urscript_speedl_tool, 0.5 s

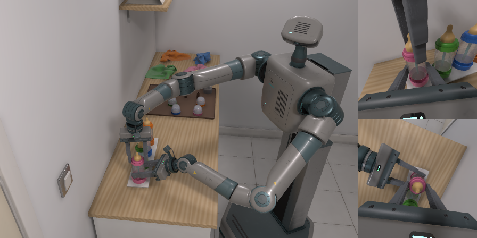R -177 982 1104, 0 100 1, -100 0 -8, 57. L -182 1052 1105, -87 42 27, 29 -1 96, 57. Base. Camera 1111, 0 57 82, 100 -1 0

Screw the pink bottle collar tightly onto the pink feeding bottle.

speedl(in_tool([0.000, -0.001, -0.001, -0.01, 0.01, 0.14]), a=5) # right
rq_move(148) # right
speedl(in_tool([0.000, 0.000, 0.000, 0.00, 0.00, 0.00]), a=5) # left
rq_move(151) # left
set_base([0.000, 0.000, 0.000])
